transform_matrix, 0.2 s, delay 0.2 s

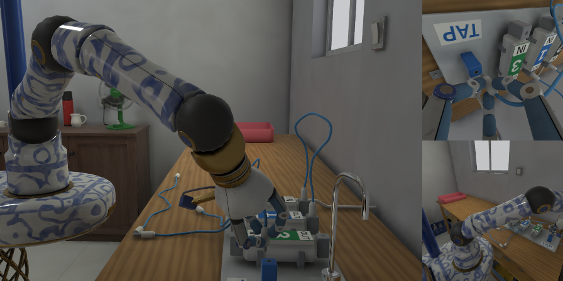R 597 -268 123, 35 50 -79, 42 67 61, 14, tips 0 -20 147, 12 0 145, -13 1 145. Base. Camera 548 -875 384, -7 98 -17, 100 7 -1
matrix: -0.834 0.424 0.353 0.597 0.551 0.670 0.497 -0.268 -0.026 0.609 -0.792 0.123; gripper: 0.014; thumb: 0.000 -0.020 0.147; index: 0.012 0.000 0.145; middle: -0.013 0.001 0.145
base: 0.000 0.000 0.000

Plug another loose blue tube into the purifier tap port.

matrix: -0.835 0.434 0.339 0.600 0.551 0.665 0.504 -0.272 -0.007 0.607 -0.794 0.110; gripper: 0.000; index: -0.008 -0.002 0.134; middle: 0.006 -0.002 0.135
